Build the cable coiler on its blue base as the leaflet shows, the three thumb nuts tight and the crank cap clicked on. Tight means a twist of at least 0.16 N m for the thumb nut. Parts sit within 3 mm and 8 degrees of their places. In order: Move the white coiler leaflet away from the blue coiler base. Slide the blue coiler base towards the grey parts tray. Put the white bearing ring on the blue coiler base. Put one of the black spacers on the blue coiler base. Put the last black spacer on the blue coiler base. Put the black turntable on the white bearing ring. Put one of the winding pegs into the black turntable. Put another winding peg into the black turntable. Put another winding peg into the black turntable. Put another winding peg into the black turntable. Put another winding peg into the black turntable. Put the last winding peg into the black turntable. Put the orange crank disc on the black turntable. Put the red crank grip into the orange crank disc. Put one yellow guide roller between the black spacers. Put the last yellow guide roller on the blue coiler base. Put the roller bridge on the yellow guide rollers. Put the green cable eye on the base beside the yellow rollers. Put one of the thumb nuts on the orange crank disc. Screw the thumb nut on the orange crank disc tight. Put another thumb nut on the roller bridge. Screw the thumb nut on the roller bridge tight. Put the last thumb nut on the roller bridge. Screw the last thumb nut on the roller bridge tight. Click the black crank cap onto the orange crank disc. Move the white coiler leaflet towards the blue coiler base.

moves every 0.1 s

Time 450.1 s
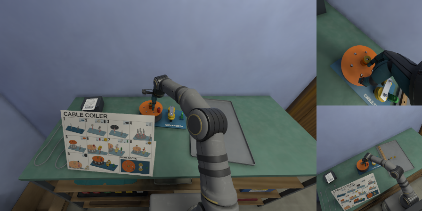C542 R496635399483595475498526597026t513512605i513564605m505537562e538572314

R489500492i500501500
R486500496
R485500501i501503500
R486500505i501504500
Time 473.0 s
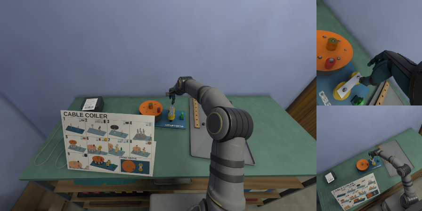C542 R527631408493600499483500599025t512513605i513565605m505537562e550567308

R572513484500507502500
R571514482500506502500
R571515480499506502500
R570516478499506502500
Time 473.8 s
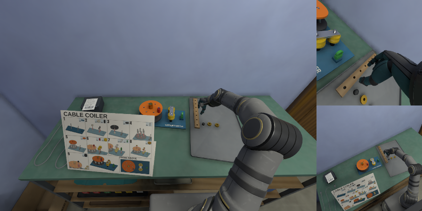C542 R570641396488599500497500600025t512513605i513565605m505537562e569565298

R567520476500508502500
R567521476500508502500e533513485
R563523478500509503500
R557524481500510503500
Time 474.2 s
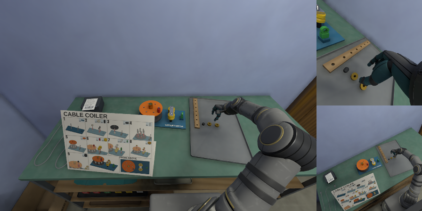C542 R591647388486599501506500600025t512513605i513565605m505537562e579568293

R544522486500510503500
R529518491500508502500
R516512495500506501500
R507507498
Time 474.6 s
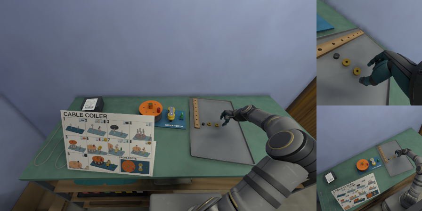C543 R600655383483599502515500599025t512513605i513565605m505537562e582574290

hold
hold
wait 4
R499499500
hold
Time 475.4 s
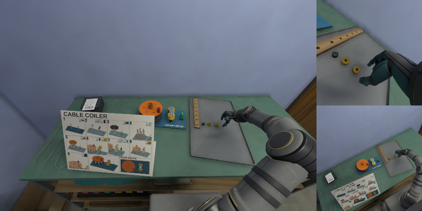C543 R601656383483599503517500599025t512513605i513565605m505537562e583574291

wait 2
R499500501
R498502502
R497505503
R493511505
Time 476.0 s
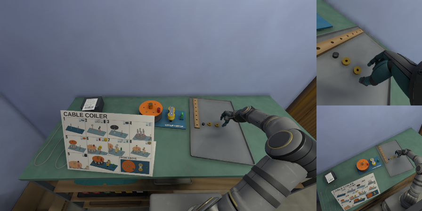C542 R602655385483599503516500599025t512513605i513565605m505537562e584573292

R490517507
R488521508500499501500
R489523507
R493520505
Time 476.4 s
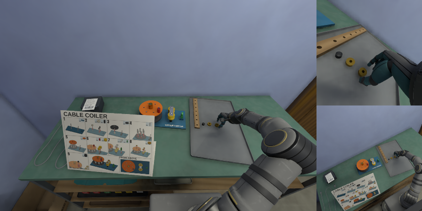C542 R599661387482598502516500599025t512513605i513565605m505537562e585575295

R496515503
R499509501
hold
hold
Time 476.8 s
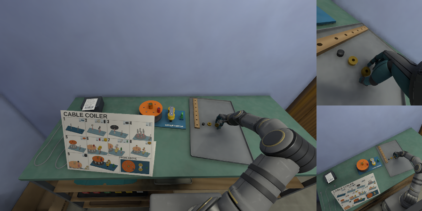C543 R596666386482598502516500599025t512513605i513565605m505537562e584579295

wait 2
Rt501506499i500495500
Rt501506500
hold
Rt500504500i500496500
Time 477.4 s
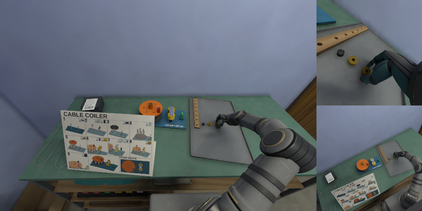C542 R598664388482598502516500599018t513518605i513561605m505537562e586577297

Rt500504500i500496500
Rt500505500i500496500
Rt500505500i500496500
Rt500505500i500496500
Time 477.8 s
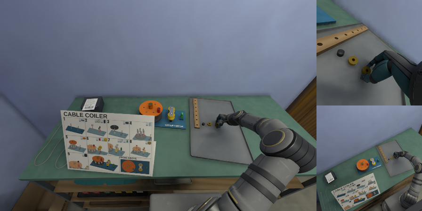C543 R596666386482598502516500599012t513522605i513557605m505537562e584579295

Rt500502499i500499499
Rt500506498i500495498m500500499
Rt500510497i501491497m500500497
Rt501511497i502489498
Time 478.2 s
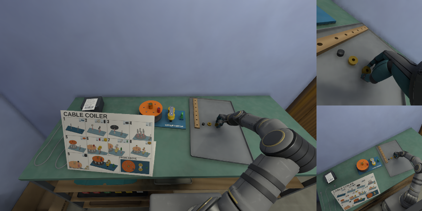C542 R598664388482598502516500599011t513523604i513556605m505537562e586577297

R500497501i502490498m500500497
R500492500m500500497
R496484503
R488476508m500500497
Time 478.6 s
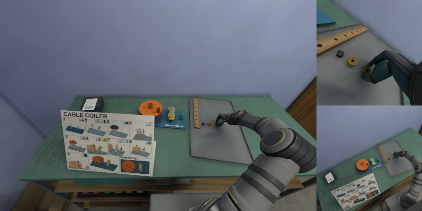C542 R598663388482598502516500599010t513524604i513556605m506537558e585576296

R476470515
R463467523
R453467527m500500498
R446469529
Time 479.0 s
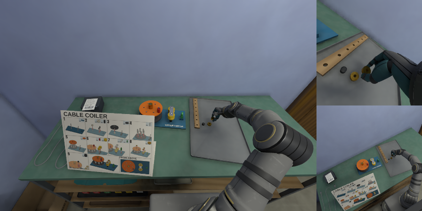C543 R587655392482598502516500599010t513524604i513556605m506537555e576573297

R441472529
R439474527t501509498m500501498
R437475525
R436477523
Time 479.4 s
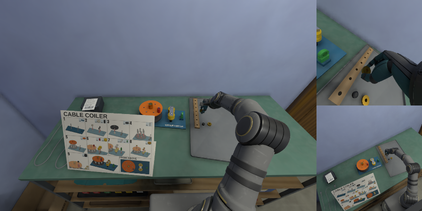C542 R570645402482598502516501599010t513524604i514556605m506538553e566568304

R435478521
R433480518
R432482515
R431486512501501500500
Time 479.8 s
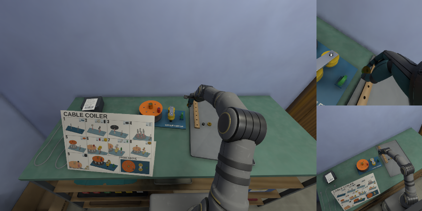C542 R553639408482598502516501599010t513524604i514556605m506538553e554566307

R434491508
R440497504
R453503501
R468508500
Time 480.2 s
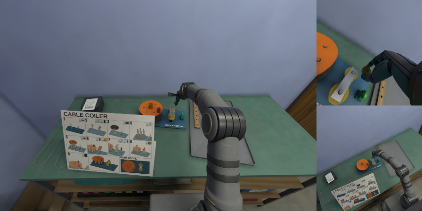C542 R531637410483598503516500599010t513524604i514556605m506538553e544566309

R482509500
hold
hold
hold
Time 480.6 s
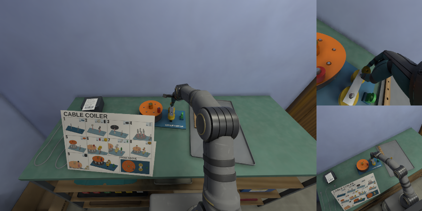C542 R526639410483598503516500599010t513524604i514556605m506538553e542567309

hold
hold
hold
R501500499
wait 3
R501500500
R501500499500500499500
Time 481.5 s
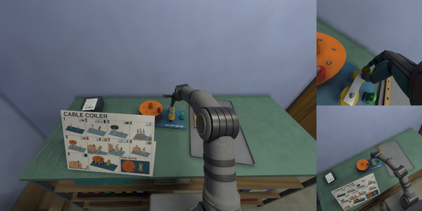C542 R526640410483598503516500599010t513524604i514556605m506538553e542567309

R501501498501500498500
R501502498
R500502498501500498500
R500503499
